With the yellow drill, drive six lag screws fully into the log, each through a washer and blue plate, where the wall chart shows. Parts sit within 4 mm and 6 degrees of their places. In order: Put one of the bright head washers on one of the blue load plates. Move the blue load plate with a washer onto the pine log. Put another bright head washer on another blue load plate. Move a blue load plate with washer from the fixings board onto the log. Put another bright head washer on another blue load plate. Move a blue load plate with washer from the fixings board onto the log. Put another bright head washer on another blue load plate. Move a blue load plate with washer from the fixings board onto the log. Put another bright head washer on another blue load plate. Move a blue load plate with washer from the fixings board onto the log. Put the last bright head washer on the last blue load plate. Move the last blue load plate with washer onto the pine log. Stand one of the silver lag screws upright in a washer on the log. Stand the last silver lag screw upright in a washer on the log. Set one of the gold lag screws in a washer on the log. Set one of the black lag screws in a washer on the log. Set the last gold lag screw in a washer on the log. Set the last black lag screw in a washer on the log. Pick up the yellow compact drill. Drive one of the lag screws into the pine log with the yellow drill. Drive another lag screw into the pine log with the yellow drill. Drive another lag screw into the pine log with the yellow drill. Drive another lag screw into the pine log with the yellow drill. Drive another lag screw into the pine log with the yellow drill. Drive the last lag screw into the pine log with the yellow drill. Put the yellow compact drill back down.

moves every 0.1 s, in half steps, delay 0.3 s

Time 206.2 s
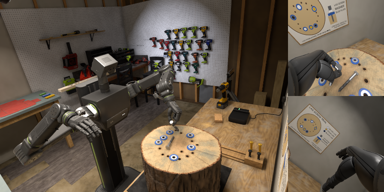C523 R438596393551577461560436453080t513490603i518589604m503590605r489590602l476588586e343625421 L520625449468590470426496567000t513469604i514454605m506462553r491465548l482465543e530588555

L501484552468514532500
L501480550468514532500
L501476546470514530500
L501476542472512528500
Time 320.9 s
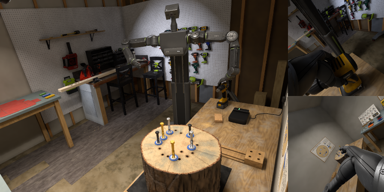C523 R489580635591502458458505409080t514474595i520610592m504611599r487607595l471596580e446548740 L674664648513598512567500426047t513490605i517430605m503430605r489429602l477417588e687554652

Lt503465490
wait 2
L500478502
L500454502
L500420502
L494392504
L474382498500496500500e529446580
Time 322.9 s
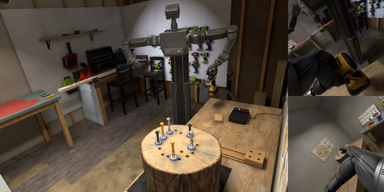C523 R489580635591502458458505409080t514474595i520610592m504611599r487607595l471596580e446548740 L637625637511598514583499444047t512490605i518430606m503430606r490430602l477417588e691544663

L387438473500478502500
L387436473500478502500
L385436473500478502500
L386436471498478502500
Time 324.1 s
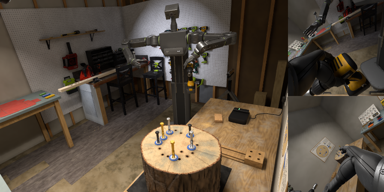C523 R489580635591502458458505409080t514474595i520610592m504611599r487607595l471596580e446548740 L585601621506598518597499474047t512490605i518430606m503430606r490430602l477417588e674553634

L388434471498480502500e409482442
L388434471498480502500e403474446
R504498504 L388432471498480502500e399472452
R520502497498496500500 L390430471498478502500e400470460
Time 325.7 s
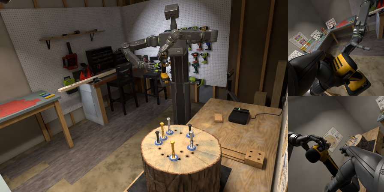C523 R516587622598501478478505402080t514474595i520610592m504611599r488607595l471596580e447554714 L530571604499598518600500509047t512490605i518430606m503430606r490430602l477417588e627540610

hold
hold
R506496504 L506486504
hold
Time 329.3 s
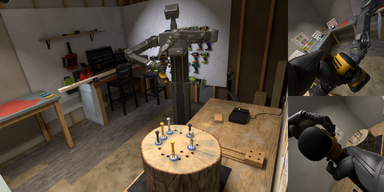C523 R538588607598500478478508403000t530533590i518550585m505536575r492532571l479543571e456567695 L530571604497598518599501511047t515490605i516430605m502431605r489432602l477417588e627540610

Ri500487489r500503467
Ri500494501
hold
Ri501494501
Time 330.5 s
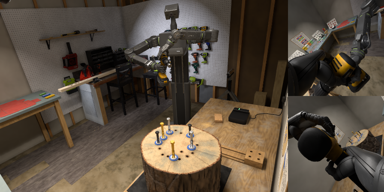C523 R538588606597500478478508403001t530532587i519556592m504536576r492531572l478543571e456568695 L530571604497598518599501511047t515490605i516430605m502431605r489433602l476417588e628540610

Ri498498502
Ri497494502
Ri498494502
Ri499494502
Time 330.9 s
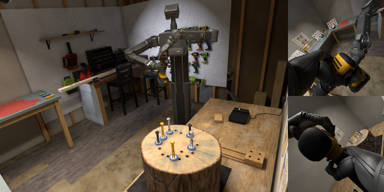C523 R538588606597500478478508403004t530533587i519562593m504536576r492531572l478543571e456568695 L530571604497598518599501511047t514490605i516430605m502431605r489432602l476417588e628540610

Ri500494502
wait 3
Ri500510500
Ri499513501
Ri499512500
Ri499506501
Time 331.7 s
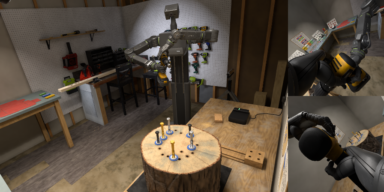C523 R538588606597500477478508403008t530531587i518567598m504536576r492531572l478543571e456568695 L530571604497598518599501511047t514490605i516430605m502431605r489432602l476417588e628541610

Ri500499502
Ri501495503
Rt497536480i502494503
Ri500500502
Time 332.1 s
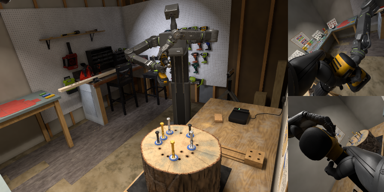C523 R538588606597500478478507403015t530530587i517579599m504536576r492531572l478544571e456568695 L530571604497598518599501511047t514490605i516430605m502431605r489432602l476417588e627541610

Ri500499502
hold
Rt497540479i500496502
Ri500494503
Ri500494503
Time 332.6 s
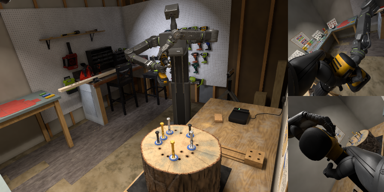C523 R538588606597500477478507403022t530525587i517582602m504537576r492531572l478544571e456568695 L530571604497598518599501511047t514490605i516430605m502431605r489432602l476417588e628541610

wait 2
L501498512t500481497i501510499m501505499r500502500
Lt500501500i500501500m500501500r500501500
Li500499500m500499500r500499500l500499500
Lt501501500i500498500m500498500r500498500l500498499
Lt501499500i500497500m500497500r500496500l500498499
Lt502499500i500496500m500496500r500496500
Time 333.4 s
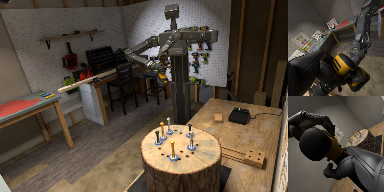C523 R539589607598500478478509403022t530525587i517583603m504537576r492531572l477543570e456568695 L530571604497598518599501510051t513494605i515430605m502431605r489432602l476416588e627541610

Lt501506499i501491500m500492500r500492500l500498499
Lt501510499i501490501m501487500r500487500l500498499
Lt501515498i502487499m501485500r500485500l500498499
Lt500509500m501491500r501491500l500498499
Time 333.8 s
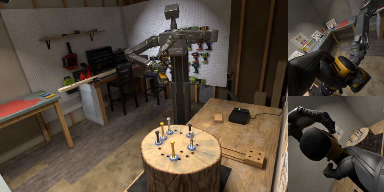C523 R539589607598500480480510403022t530525587i516583603m504537576r492531572l477543570e457567694 L530571604498598518600500509059t513498605i515425605m502426605r489427602l476415587e627540610

Lt499502500i501496499m501497500
Li501500500m501501500
Li500502501
hold
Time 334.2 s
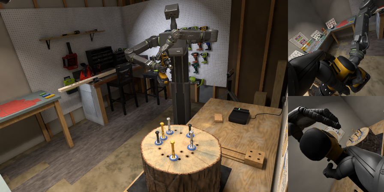C523 R540589607598500480480510403022t530525587i516583603m504537576r492531572l477543570e457567694 L530571604498598518600500509080t513510603i517413605m503413606r490414602l476412586e627540610

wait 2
L504488504
L504470506
L508444504
L514418501
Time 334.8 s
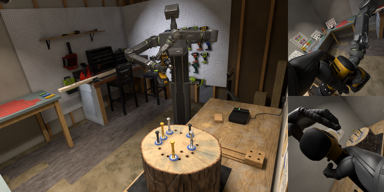C523 R539589607598500480480510403022t530525587i516583603m504537576r492531572l477543570e457567694 L530571604499598518600500509080t513508604i517416606m504414606r490414602l476412586e627540610

L533408490
L562414476l500501501e531466510
L588432463l500502501e557464516
L607452454l500502501e571466520
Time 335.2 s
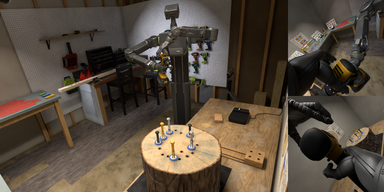C523 R539589607598500480480510403022t530525587i516583603m504537576r492531572l477543570e457567694 L531562604498598518600500509080t513507604i517416606m504414606r490414602l476412586e627536610

L613468453e573474522
L607478454e569480524
R502492504 L593482462l500501501e555484521
L570486472e537486516
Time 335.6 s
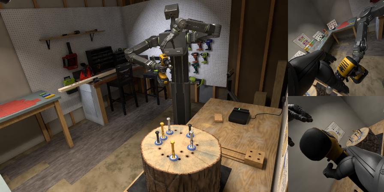C523 R539588607598500480480510403022t530525587i516583603m504537576r492531572l477543570e456567694 L543552599498598518600500509080t513507604i517416606m504414606r490414602l476414587e635532613

L547490485l500501500e521490511
L526494494
hold
Ll500498499
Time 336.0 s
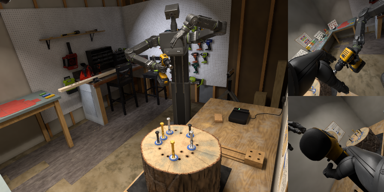C523 R540588607598500480480510403022t530525587i516583603m504537576r492531572l477543570e457567694 L560549591498598518600500509080t513507604i517416606m504414606r490414602l476415587e647528617

hold
hold
hold
L500496508
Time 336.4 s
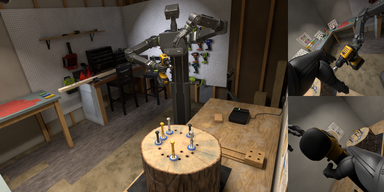C523 R540589607598500480480510403022t530525587i516583603m504537576r492531572l477543570e457567694 L562548590498598518600500509080t513507604i517416606m504414606r490414602l477417588e648528618

hold
L498496508
hold
hold
hold
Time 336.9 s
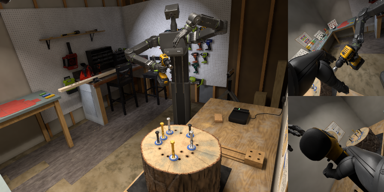C523 R540589607598500480480510403022t530525587i516583603m504537576r492531572l477543570e457567694 L562548590499598518600500509080t513508604i517416606m504414606r490414602l477416588e648528618

Lt500499500i501497499
Lt513494502i501491497m500498500
Lt538470497i502482492m500487498r499493498l499498499
Lt549445483i504471483m500475494r498481493l497495497
Lt535427466i504473481m500467487r497476489l492486489
Lt502431461m500474485r497476486l492485488
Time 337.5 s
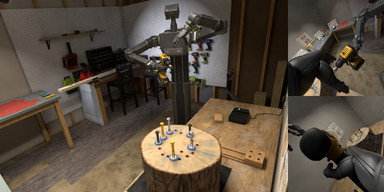C523 R540589607598500480480510403022t530525587i516583603m504537576r492531572l477543570e457567694 L562548590499598518600500509080t519505605i518411604m504413606r490414602l477416588e648528618

Lt485455472i501493493m500486490r497483487l493486487
Lt482478488i501497497m500492492r499493494l497495495
Lt492496499i500516510m500503502r500501500l498498498
Lt498508509i497557512m500538517r501522513l500506505
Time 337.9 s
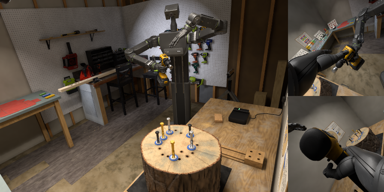C523 R540589607598500480480510403022t530525587i516583603m504537576r492531572l477543570e457567694 L562548590499598518600500509033t562426569i522383586m503378592r487386590l470403579e648528618

Lt494518517i495580486m501581503r504566509l505537512
Lt485526519i496563459m501584464r505583475l512565495
Lt482520512m501553448r505562454l512560467
Lt485512506r502524455l513532460
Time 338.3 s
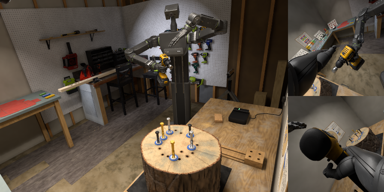C523 R540589607598500480480510403022t530525587i516583603m504537576r492531572l477543570e457567694 L562548590499598518600500509011t549416566i521402597m503384596r486388590l467401577e648528618

Lt492506503l506505472
Lt498504501i500500496r500499493l501500492
Lt500503501r500499497l500499496
Lt500502500l500500499 B502498503
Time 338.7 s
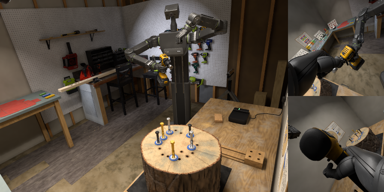C523 R540589607598500480480510403022t530525587i516583603m504537576r492531572l477543570e457567694 L562548590499598518600500509000t530441585i517465557m505466556r492469554l482470552e648528618

B505493507
L500498506t501501500l500500499 B508488513
Lt499500500 B512483518
Lt499500500 B516479524
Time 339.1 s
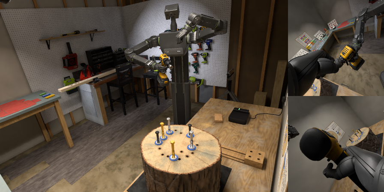C523 R540588606598500480481510402022t530525587i516583603m504537576r492531572l477543570e455567692 L562548590498598518600500510000t529445586i517465554m505466554r492468549l482469546e647528618

B519474529
B523470533
B526466538
B529462542
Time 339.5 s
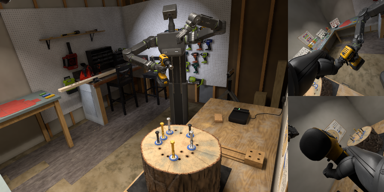C523 R537588602599500486486510401022t530525587i516583603m504537576r492531572l477543570e447567682 L560548587497598518599500516000t529445586i517465554m505466554r492468549l481469546e643528621

B531459546
B534456550
B537453554
B540450556
